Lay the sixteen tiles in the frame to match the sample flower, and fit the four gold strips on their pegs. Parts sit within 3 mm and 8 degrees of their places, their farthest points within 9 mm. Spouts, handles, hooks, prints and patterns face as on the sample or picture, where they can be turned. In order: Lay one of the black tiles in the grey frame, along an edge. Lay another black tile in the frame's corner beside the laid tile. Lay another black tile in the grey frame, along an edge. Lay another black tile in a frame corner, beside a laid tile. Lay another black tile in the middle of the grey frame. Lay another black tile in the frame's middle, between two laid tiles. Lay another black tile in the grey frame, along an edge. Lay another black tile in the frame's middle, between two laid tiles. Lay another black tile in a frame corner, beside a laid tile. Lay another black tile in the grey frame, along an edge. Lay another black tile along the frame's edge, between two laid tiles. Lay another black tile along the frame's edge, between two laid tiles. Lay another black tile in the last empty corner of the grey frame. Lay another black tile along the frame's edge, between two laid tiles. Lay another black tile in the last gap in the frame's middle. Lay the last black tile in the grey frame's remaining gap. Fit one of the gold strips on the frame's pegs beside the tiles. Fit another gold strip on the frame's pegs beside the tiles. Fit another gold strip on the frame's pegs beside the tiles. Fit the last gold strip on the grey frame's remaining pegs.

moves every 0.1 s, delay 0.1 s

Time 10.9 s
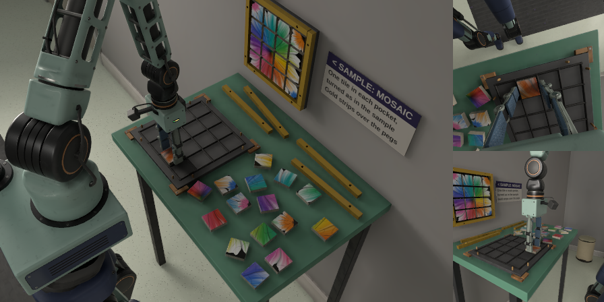C548 R464743469501600500440500580054e450588450

R510488493500501500500
R519489488500502500500
R528492481500502500500
R538495475500503500500
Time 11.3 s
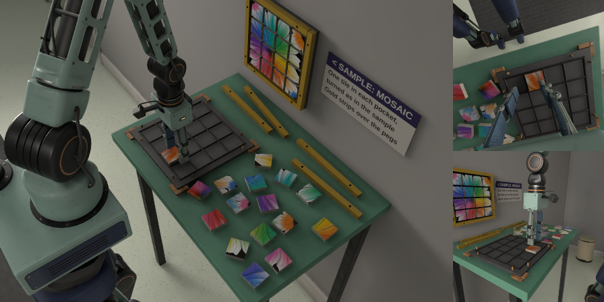C548 R472738464501600500442500582054e454584444

R543497472500503500500
R544499471500503500500
R543501471499504500500
R538504475499503500500
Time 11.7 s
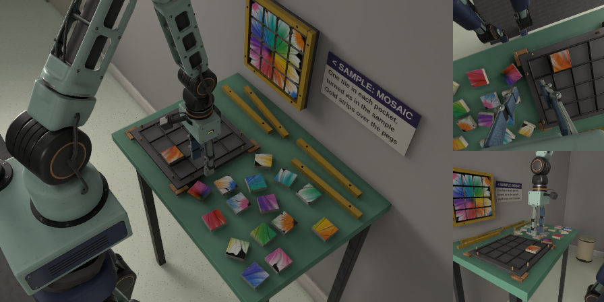C548 R491738451500600500447500585054e467585434

R529507481500502500500
R519509487
R510511493
R504508498
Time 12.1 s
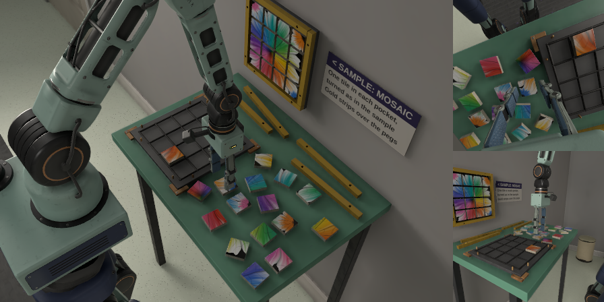C548 R500742444500600500448500586054e476588430

hold
hold
hold
hold
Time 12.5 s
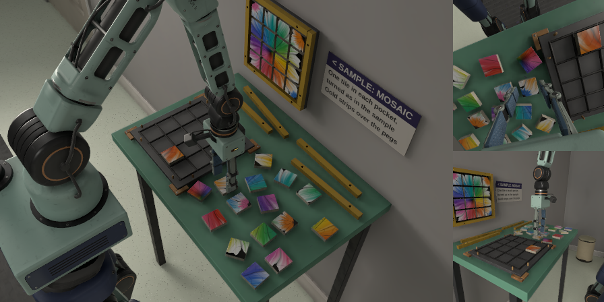C548 R500742444500600500448500585054e476589431

R500507500500501500500
R500513500
R500513500
R499509500
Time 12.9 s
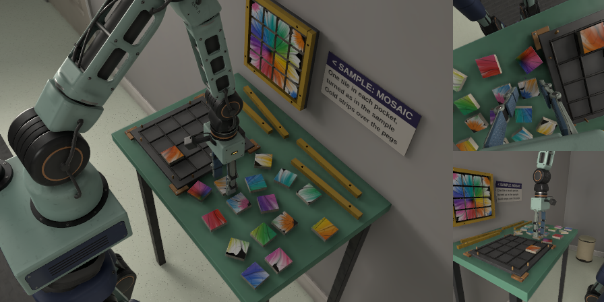C548 R500746444500600500449500586054e479592432

R500504500500500499500
R500501500
hold
hold
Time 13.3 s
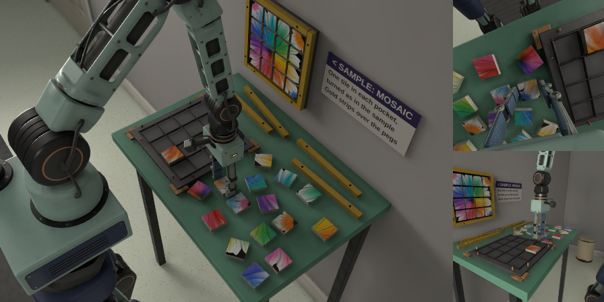C548 R500747445501600500449500586054e479593433

R500500500500500500460
R500500500500500500460
R500500500500500500460
R500500500500500500460
R500500500500500500490
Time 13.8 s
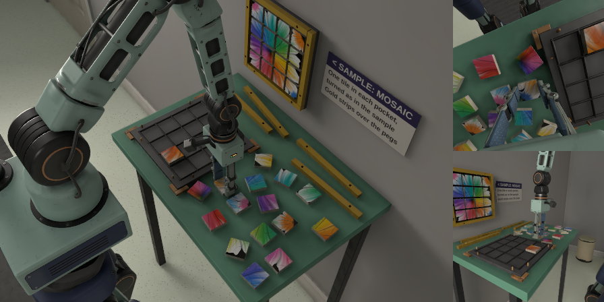C548 R500747445501600500449500586046e479593433

R500500500500500500490
R500499500500500500490
R500495500
R499490500500501500500
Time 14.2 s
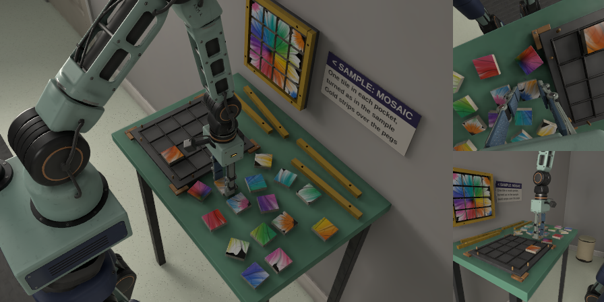C548 R500747445501600500449501586046e478592433

R497484501500504500500
R494481504500509500500
R488483507500518500500
R482488509500526501500
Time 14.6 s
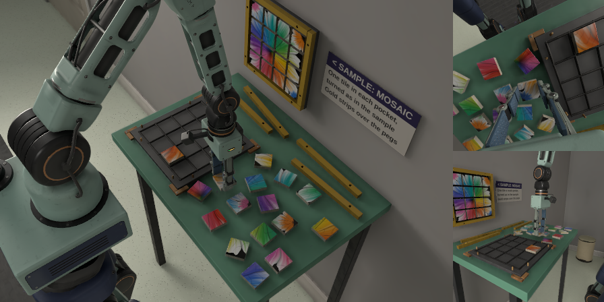C548 R498740446501600500458500591046e471586433

R477492512500534501500
R474495513500538500500
R472498514500540500500
R472500514500541500500
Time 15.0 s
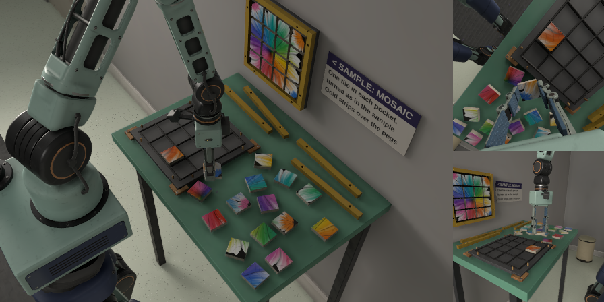C548 R486737452501600500517500599046e460584439

R473501514500541500500
R473501514500540500500
R477502511500534500500
R482503508500526500500
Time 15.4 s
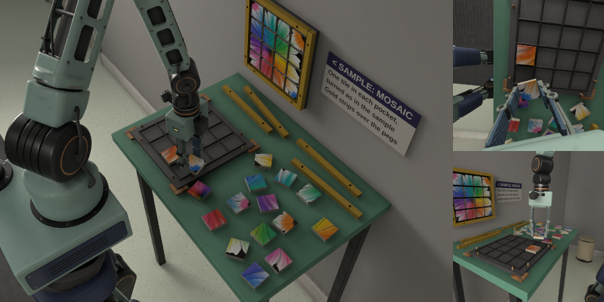C548 R476737457501600500564499577046e448585447

R488505506501517501500
R493506504501510501500
R498504501500504500500
R500501500
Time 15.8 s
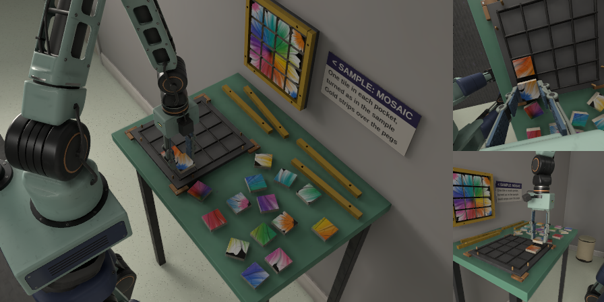C548 R471740460500600500580500559046e447586449

hold
hold
R500500500500500500500
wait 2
R500503501499500500500
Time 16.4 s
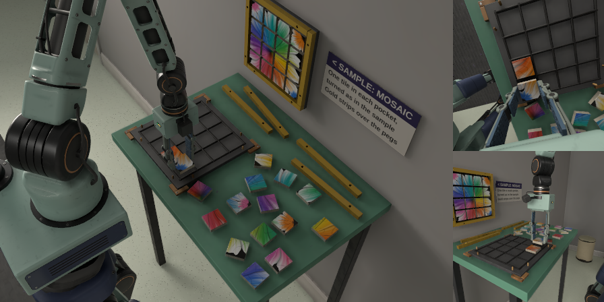C548 R471740460501600500580499559046e446586449

R500507501499500501500
R500509501499500501500
R500508500
R500506500
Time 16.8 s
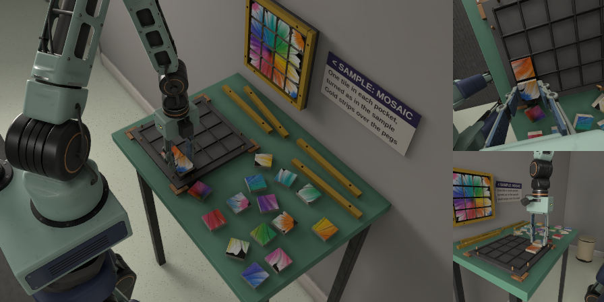C548 R471743460500600499581501559046e448589452

R500503501
hold
R500500500
hold
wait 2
